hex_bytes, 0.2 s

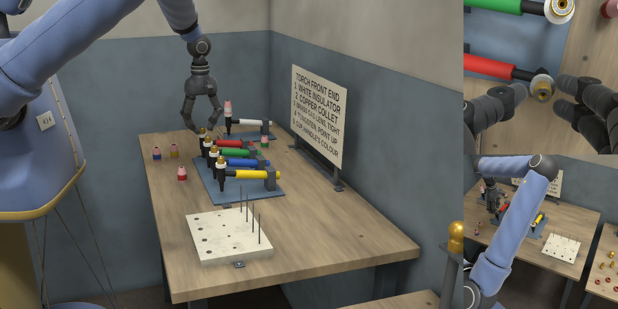R -109 474 1443, 0 100 -1, -93 0 -37, 28, tips 0 -26 177, 15 25 178, -15 25 178. Base. Camera 611, -1 37 93, 100 2 0

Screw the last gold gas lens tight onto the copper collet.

7EA8018048057F8343CFE800800800800800800800800800800800800
